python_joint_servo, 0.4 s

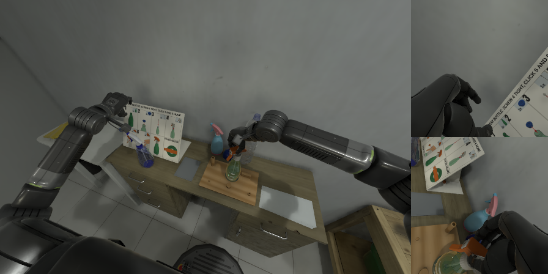R joints 82 26 -85 99 63 -61 34, 486 21 246, 0 0 -100, 72 70 0, 17, tips 16 31 124, 22 64 125, 4 62 125, -13 59 122, -28 60 109. L joints -1 56 22 112 30 -46 5, 496 536 347, 58 41 -71, -80 11 -59, 25, tips 15 -19 124, 14 -76 125, 7 -43 74, -10 -40 66, -22 -39 59. Torso joints 342. Base. Head 17 43. Camera 77 27 688, 69 22 -69, 30 -95 0
right.servo_j([1.436, 0.449, -1.481, 1.735, 1.102, -1.061, 0.590])
right.gripper.move(0.017)
right.move_thumb(0.016, 0.031, 0.124)
right.move_index(0.022, 0.064, 0.125)
right.move_middle(0.004, 0.062, 0.125)
right.move_ring(-0.013, 0.059, 0.122)
right.move_little(-0.028, 0.060, 0.109)
left.servo_j([-0.024, 0.980, 0.388, 1.959, 0.524, -0.802, 0.094])
left.gripper.move(0.025)
left.move_thumb(0.015, -0.019, 0.124)
left.move_index(0.014, -0.076, 0.125)
left.move_middle(0.007, -0.043, 0.074)
left.move_ring(-0.010, -0.040, 0.066)
left.move_little(-0.022, -0.039, 0.059)
torso.move(0.342)
base.move(0.000, 0.000, 0.000)
head.move(0.302, 0.749)

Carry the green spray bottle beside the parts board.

right.servo_j([1.428, 0.449, -1.485, 1.732, 1.093, -1.055, 0.589])
right.gripper.move(0.002)
right.move_thumb(0.016, 0.067, 0.107)
right.move_index(0.020, 0.043, 0.117)
right.move_middle(0.005, 0.052, 0.120)
right.move_ring(-0.012, 0.053, 0.119)
left.move_index(0.013, -0.075, 0.125)
left.move_ring(-0.010, -0.040, 0.067)
left.move_little(-0.021, -0.039, 0.060)
